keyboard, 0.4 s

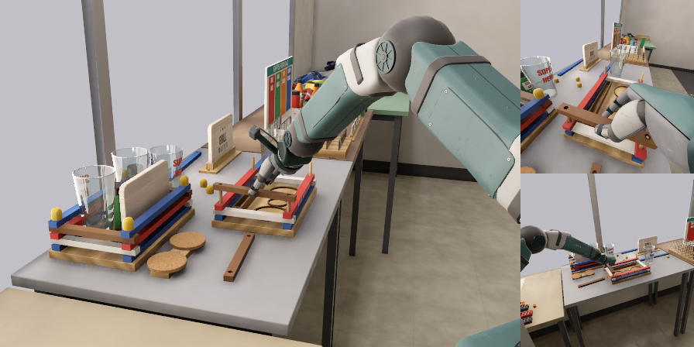R -7 408 1096, -57 80 16, 30 2 95, 7, tips 16 32 124, 15 63 126, 7 44 68. Base. Camera 1312, 0 32 95, 100 -1 0

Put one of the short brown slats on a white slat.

> f9 x7
